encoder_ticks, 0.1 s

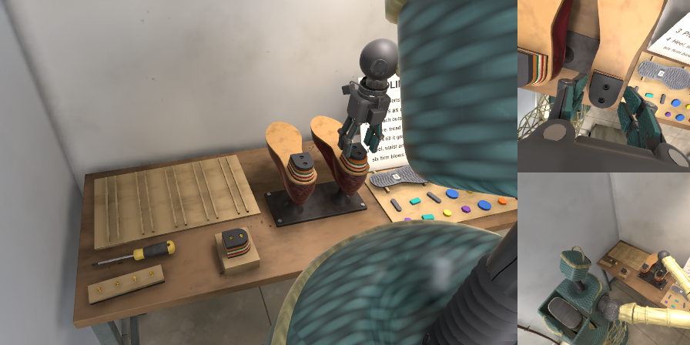R joints 122 71 63 123 -80 -87 -122, 586 -359 231, 0 0 -100, -15 -99 0, 62. Torso joints 638. Base. Camera 2 204 822, 66 -32 -67, -41 -91 3
3436,2854,2763,3451,1143,1053,666,62,638,0,0,2048

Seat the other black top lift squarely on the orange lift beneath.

3430,2853,2757,3452,1135,1061,667,62,638,0,0,2048
